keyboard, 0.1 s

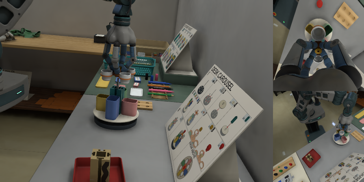R -45 256 976, 0 100 0, 97 0 -23, 16, tips 0 -18 156, 17 0 156, 0 18 157, -18 0 157. Camera 470, 3 33 94, 100 -8 0

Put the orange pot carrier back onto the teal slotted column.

> f1 x15
